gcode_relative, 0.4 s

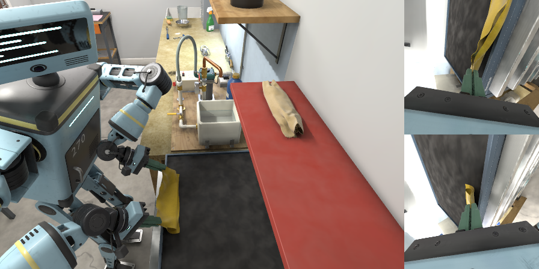R 417 -255 53, 62 38 -69, -59 -36 -73, 2. L 387 -39 55, 84 12 -53, -52 -8 -85, 2. Base. Camera 590 -599 746, -6 74 -67, 100 9 0

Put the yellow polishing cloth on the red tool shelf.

T1 G91 G1 X1.4 Y0.6 Z5.5 A0.0 B0.1 C-0.2 S0.0
T2 G91 G1 X1.0 Y0.2 Z4.5 A0.2 B0.7 C0.0 S0.4
